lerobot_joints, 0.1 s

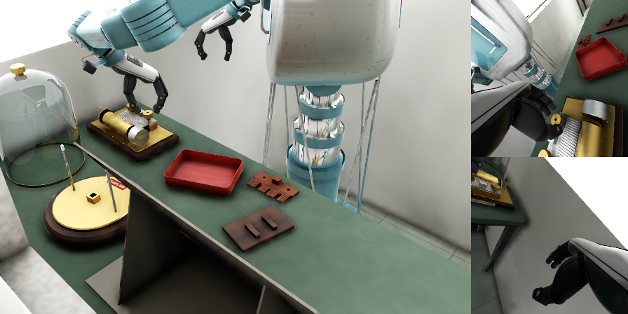R joints -2 13 -43 134 -22 -91 39, 323 -89 95, 0 0 -100, 100 0 0, 55, tips 15 12 124, 21 82 126, 4 82 125. L joints 70 38 -85 76 104 -92 -121, 411 231 82, 0 1 -100, 91 40 0, 29, tips 15 -25 124, 24 -70 125, 6 -69 125. Torso joints 310. Base. Camera -24 1140 617, 19 -80 -57, -98 -22 -1
{"right_j1.pos": -2.1, "right_j2.pos": 12.6, "right_j3.pos": -42.7, "right_j4.pos": 134.2, "right_j5.pos": -22.2, "right_j6.pos": -91.0, "right_j7.pos": 38.8, "right_grip.pos": 57, "right_thumb_x.pos": 15.2, "right_thumb_y.pos": 12.1, "right_thumb_z.pos": 124.2, "right_index_x.pos": 21.1, "right_index_y.pos": 81.8, "right_index_z.pos": 125.6, "right_middle_x.pos": 4.2, "right_middle_y.pos": 82.0, "right_middle_z.pos": 125.4, "left_j1.pos": 69.9, "left_j2.pos": 38.4, "left_j3.pos": -84.9, "left_j4.pos": 76.1, "left_j5.pos": 104.2, "left_j6.pos": -92.2, "left_j7.pos": -120.8, "left_grip.pos": 31, "left_thumb_x.pos": 14.9, "left_thumb_y.pos": -24.8, "left_thumb_z.pos": 124.4, "left_index_x.pos": 23.7, "left_index_y.pos": -70.1, "left_index_z.pos": 125.2, "left_middle_x.pos": 6.0, "left_middle_y.pos": -68.6, "left_middle_z.pos": 125.4, "t1.pos": 309.7, "forward.pos": 0.0, "left.pos": 0.0, "turn_left.pos": 0.0}

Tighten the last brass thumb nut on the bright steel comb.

{"right_j1.pos": -2.1, "right_j2.pos": 12.6, "right_j3.pos": -42.7, "right_j4.pos": 134.3, "right_j5.pos": -22.2, "right_j6.pos": -91.0, "right_j7.pos": 38.8, "right_grip.pos": 58, "right_thumb_x.pos": 15.3, "right_thumb_y.pos": 11.4, "right_thumb_z.pos": 124.4, "right_index_x.pos": 21.1, "right_index_y.pos": 82.6, "right_index_z.pos": 125.7, "right_middle_x.pos": 4.2, "right_middle_y.pos": 82.2, "right_middle_z.pos": 125.4, "left_j1.pos": 65.1, "left_j2.pos": 46.8, "left_j3.pos": -79.4, "left_j4.pos": 83.2, "left_j5.pos": 107.4, "left_j6.pos": -79.0, "left_j7.pos": -101.0, "left_grip.pos": 33, "left_thumb_x.pos": 15.0, "left_thumb_y.pos": -24.0, "left_thumb_z.pos": 124.3, "left_index_x.pos": 23.8, "left_index_y.pos": -69.5, "left_index_z.pos": 125.1, "left_middle_x.pos": 5.9, "left_middle_y.pos": -70.2, "left_middle_z.pos": 125.4, "t1.pos": 309.7, "forward.pos": 0.0, "left.pos": 0.0, "turn_left.pos": 0.0}
